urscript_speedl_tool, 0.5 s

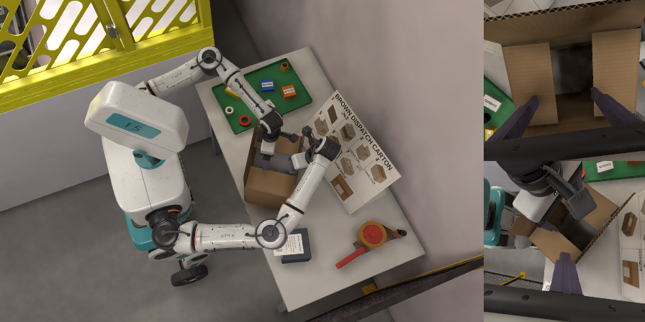R 163 1355 530, -31 94 12, 91 26 31, 0. L 85 1462 639, 0 100 0, -19 0 -98, 112. Base. Camera 1664, -1 92 38, 100 1 0

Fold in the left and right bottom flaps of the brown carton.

speedl(in_tool([0.075, 0.101, -0.017, -0.02, 0.06, -0.46]), a=5) # right
rq_move(255) # right
speedl(in_tool([0.000, 0.000, 0.000, 0.00, 0.00, 0.00]), a=5) # left
rq_move(31) # left
set_base([0.000, 0.000, 0.000])
